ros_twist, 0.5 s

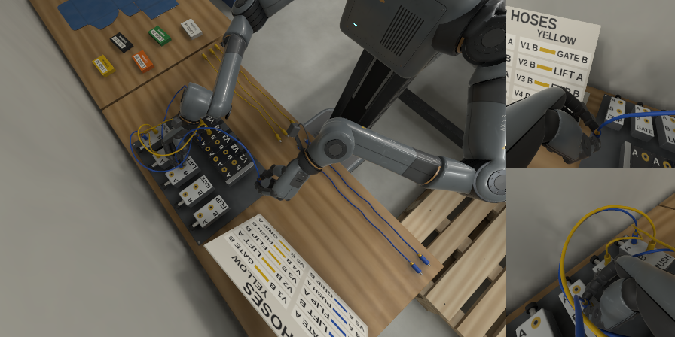R 771 -136 72, 37 60 -71, 57 -75 -33, 0, tips 13 37 123, 24 57 124, 6 45 64, -14 43 57. L 620 97 151, 29 -61 -74, -81 -57 15, 0, tips 17 -37 123, 25 -58 124, 6 -45 64, -14 -43 57. Base. Camera 729 240 754, -18 -29 -94, -78 62 -5

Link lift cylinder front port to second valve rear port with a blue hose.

right_twist: {linear: {x: 0.004, y: 0.000, z: -0.015}, angular: {x: 0.00, y: 0.00, z: 0.00}}
right_gripper: {position: 0.000}
right_thumb: {thumb_x: 0.000, thumb_y: 0.000, thumb_z: 0.000}
right_index: {index_x: 0.000, index_y: 0.000, index_z: 0.000}
right_middle: {middle_x: 0.000, middle_y: 0.000, middle_z: 0.000}
right_ring: {ring_x: 0.000, ring_y: 0.000, ring_z: 0.000}
left_twist: {linear: {x: 0.000, y: 0.000, z: 0.000}, angular: {x: 0.00, y: 0.00, z: 0.00}}
left_gripper: {position: 0.000}
left_thumb: {thumb_x: 0.000, thumb_y: 0.000, thumb_z: 0.000}
left_index: {index_x: 0.000, index_y: 0.000, index_z: 0.000}
left_middle: {middle_x: 0.000, middle_y: 0.000, middle_z: 0.000}
left_ring: {ring_x: 0.000, ring_y: 0.000, ring_z: 0.000}
cmd_vel: {linear: {x: 0.000, y: 0.000}, angular: {z: 0.000}}
